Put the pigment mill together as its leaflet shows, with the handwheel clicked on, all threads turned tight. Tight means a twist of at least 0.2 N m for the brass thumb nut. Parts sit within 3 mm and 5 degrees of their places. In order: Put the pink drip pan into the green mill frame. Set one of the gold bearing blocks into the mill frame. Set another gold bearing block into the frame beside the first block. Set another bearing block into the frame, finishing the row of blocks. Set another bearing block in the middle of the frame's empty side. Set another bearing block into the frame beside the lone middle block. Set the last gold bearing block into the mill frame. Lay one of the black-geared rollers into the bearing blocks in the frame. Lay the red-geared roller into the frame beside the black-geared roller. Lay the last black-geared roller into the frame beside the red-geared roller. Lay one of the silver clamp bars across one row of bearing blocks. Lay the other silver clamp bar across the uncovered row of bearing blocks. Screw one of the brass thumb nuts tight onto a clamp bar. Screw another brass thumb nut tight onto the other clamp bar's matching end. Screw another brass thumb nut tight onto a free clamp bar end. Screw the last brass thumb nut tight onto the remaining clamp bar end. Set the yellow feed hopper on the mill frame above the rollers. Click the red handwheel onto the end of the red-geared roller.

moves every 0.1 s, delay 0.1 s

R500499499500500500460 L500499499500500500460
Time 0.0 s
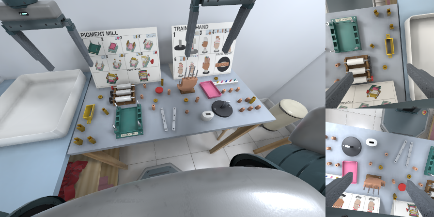C555 R538550342500600500402500481128e618497317 L414561337500600500402500481128e358508276

R504504504500505500460 L494504494500500500460
R510512512500513500460 L484512486500500500460
R518523523500524500460 L469524475500500500488
R525533533500534500460e513518501 L456534466
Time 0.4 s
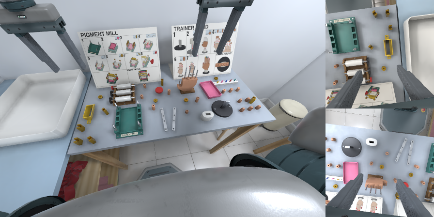C555 R540553345500600499400500491051e619499318 L411564334500600500402500481080e355511272

R531540541500542500475e515521501 L446541458
R534544546501547500500e514522501 L441545455
R536545547501548500500e512523503 L440546453
R537547548501549500500e510523504 L441546453
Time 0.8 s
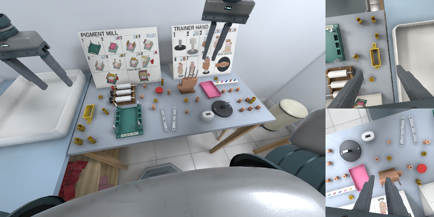C555 R550566358500600499407500537026e624505318 L394578322500600500402500481080e343523255

R537547548501549500500e507522506 L447541457
R537548548501549499500e505521507 L456534464
R535547546501548499500e502521509 L470523475
R532547542501545499500e500520510 L483513486
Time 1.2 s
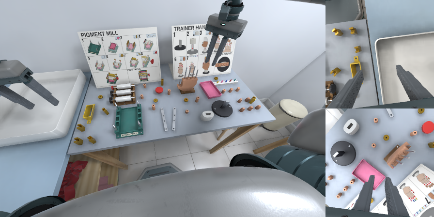C555 R562582375500600499443501582026e627512320 L378590310500600500402500481080e336534237

R528547536501538500500e499519510 L493505493
R523547529501529500500
R517549522501519500500
R512551514
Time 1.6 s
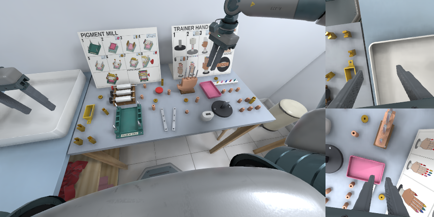C555 R568595384500600499470501595026e626518322 L377591308500600500402500481080e336535235

R507549508
R504545503
R502533501
R501520499501500500500
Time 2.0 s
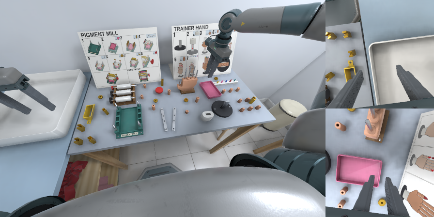C555 R570610386500600499473501596026e626525325 L377591308500600500402500481080e336535235

hold
hold
hold
hold
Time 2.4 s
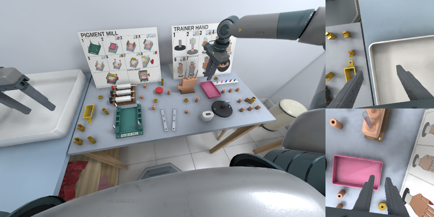C555 R570612386500600500473500596026e627526325 L377591308500600500402500481080e336535235

hold
hold
R500498499
hold
L501498499
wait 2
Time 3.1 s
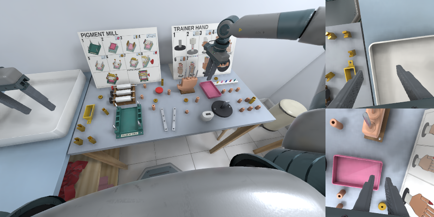C555 R570612386500600500473500596026e627526325 L377591308500600500402500481080e336535235

hold
R501501499
R501510499
R501521499e496506505
R500528499
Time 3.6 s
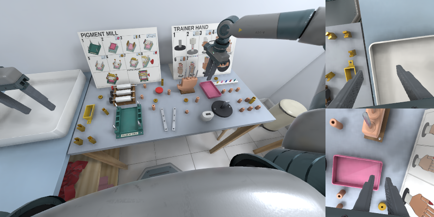C555 R570613386500600500473500596026e626527325 L377591308500600500402500481080e336535235

R500529500
R500522499
R501514499
hold
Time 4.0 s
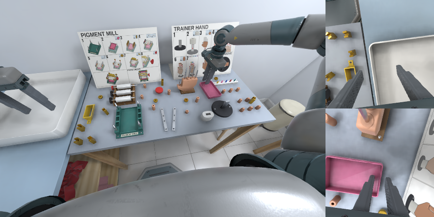C555 R570622386500600500473500596026e626529326 L377591308500600500402500481080e336535235

R501502499500500500474 L500499498
hold
hold
hold
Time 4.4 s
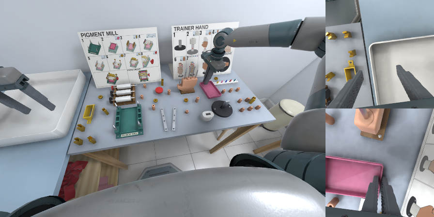C555 R570623386500600500473500596002e626530327 L377591308500600500402500481080e336535235

R500497499
R500485499
R500470499
R500452499
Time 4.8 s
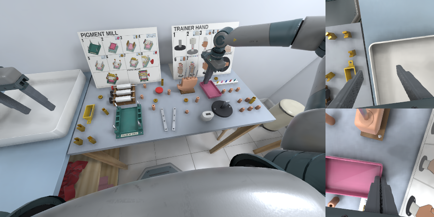C555 R570618386500600500473500596002e626529326 L377591308500600500402500481080e336535235

R500441499e500476493
R500434499e498471492
R500432499
R498431498
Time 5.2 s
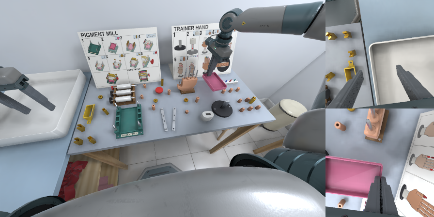C555 R570601386500600500473500596002e626521323 L377591308500600500402500481080e336535235

R493432495
R482434490500501500500
R468437484e482468500
R453443477500502500500e474465504
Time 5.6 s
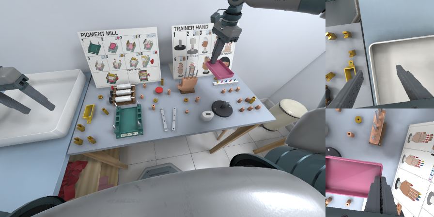C555 R566581384500600500474500597002e624512322 L377590308500600500402500481080e336535235

R442450472e468465507
R433460468500502500500e464467509
R428471465e460471512
R425482464500502500500e456474514
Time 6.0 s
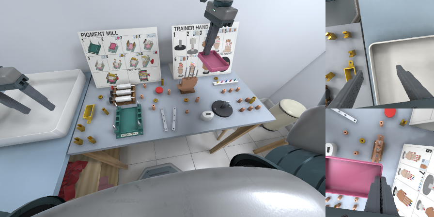C555 R547567375500600501476499597002e614501323 L377590308500600500402500481080e336535235

R423493462e453478516
R423503462499502500500e450482517
R423510462e447485518
R424517463499502501500e444489518
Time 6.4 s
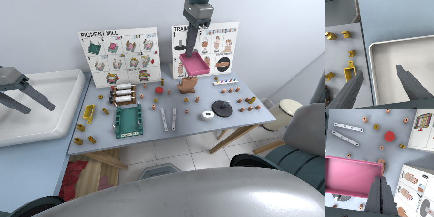C555 R523566364501600501478500597002e599494328 L377591308500600500402500481080e336535235

R425521463e441492518
R426525464500502501500e438495517
R426527464e435498516
R426528464500502501500e431500514
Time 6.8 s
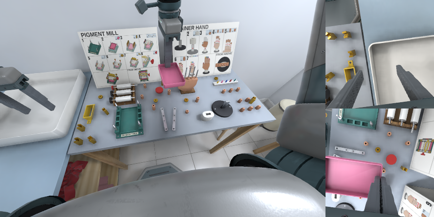C555 R499573353501600500480500598002e580491333 L377591308500600500402500481080e336535235

R426528464e429503512
R427529464e426505509
R428529465499502501500e426507506
R434530468
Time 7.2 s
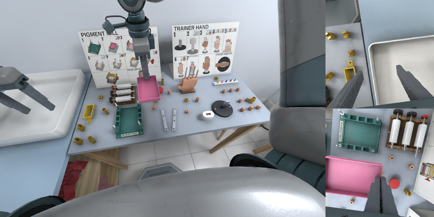C555 R477582342501600500481500598002e558492336 L377590308500600500402500481080e336535235

R441531471
R451535476500501502500
R461540480
R473547486
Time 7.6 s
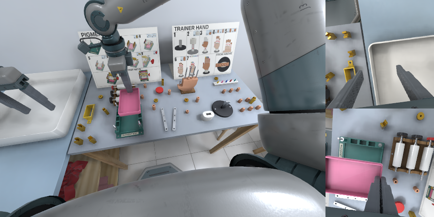C555 R460593334501600500483500599002e540496336 L377591308500600500402500481080e337535235

R483551491
R492550495e478526507
R497543497e483524507
R500529498
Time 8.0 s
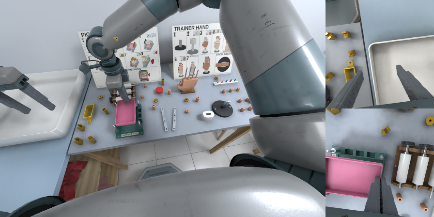C555 R455609332500600500483500599002e532504338 L377590308500600500402500481080e337535235

hold
hold
R501501499
hold
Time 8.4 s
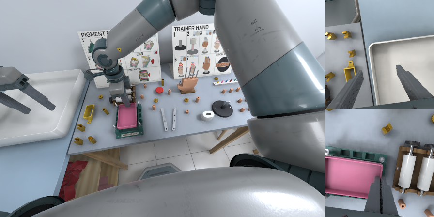C555 R455613332500600500483500599002e531506339 L377591308500600500402500481080e336535235

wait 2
R501499500
R501500501500500499500
R501502501
R501504500
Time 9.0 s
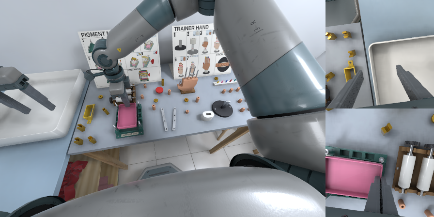C555 R455613332500600500483500599002e530507339 L377591308500600500402500481080e336535235

R502506499
R502506499
R502507499
R501507499
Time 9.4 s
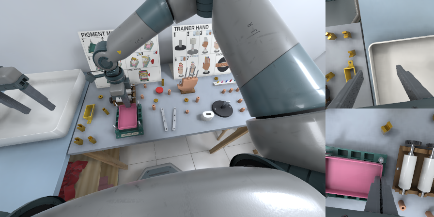C555 R455615332501600500483500599002e530508340 L377591308500600500402500481080e336535235

R501507499
R501507499
R501507499
R501507499
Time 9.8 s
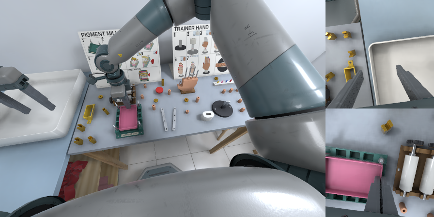C555 R455618332501600500483500599002e529509340 L377591308500600500402500481080e336535235

R501507499
R501507499
R501505499
R501503499
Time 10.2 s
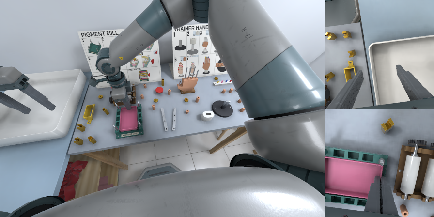C555 R455620332501600500483500599002e529511340 L377591308500600500402500481080e336535235

hold
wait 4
R502500499
hold
hold
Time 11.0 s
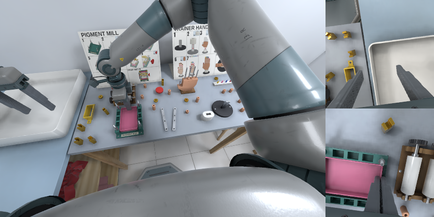C555 R455621332500600500483500599002e529511341 L377591308500600500402500481080e336535235

R502499499500500500521 L501499499
L502499497500500500476
L510502491499502500500
R501496499 L521506483497503499500
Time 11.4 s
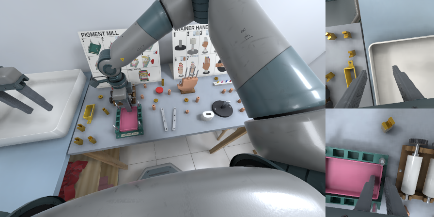C555 R456621332501600500483500599023e529511341 L378591308500600499402500481056e336535235

R500483499 L536512473494506499500
R501468499 L547516465492508499500
R506452500e514473492 L554519460490509499500e504495520
R514445500500499500533 L555521459490509499500e505494524
